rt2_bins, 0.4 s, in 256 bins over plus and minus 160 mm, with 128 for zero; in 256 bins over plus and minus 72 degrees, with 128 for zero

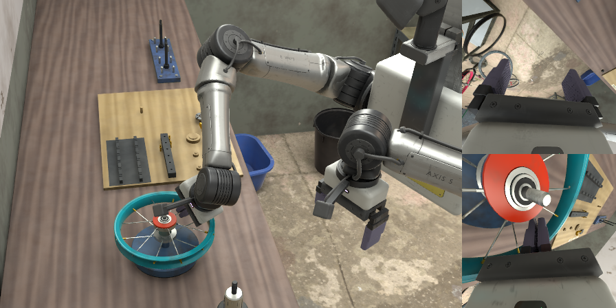R 562 -240 935, -1 -62 -79, 3 -79 62, 2. L 500 135 1140, 0 0 -100, 0 -100 0, 94. Base. Camera 1156 561 1830, -54 -60 -60, -77 64 5

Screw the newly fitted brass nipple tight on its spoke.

0 128 127 127 168 135 138 254 128 128 128 128 128 128 0 128 128 128
